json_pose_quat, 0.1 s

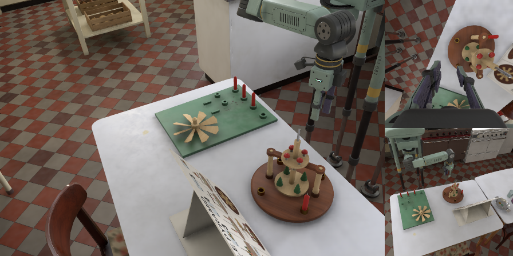R 574 301 237, 1 0 -100, 92 38 1, 36. Base. Camera 1193 845 846, -30 -71 -64, -89 46 -9
{"arm": {"position": [0.574, 0.301, 0.237], "rotation": [0.004, 0.556, 0.831, 0.004], "gripper": 0.036}, "base": [0.000, 0.000, 0.000]}

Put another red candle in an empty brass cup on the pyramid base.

{"arm": {"position": [0.546, 0.251, 0.234], "rotation": [0.001, 0.556, 0.831, -0.002]}}
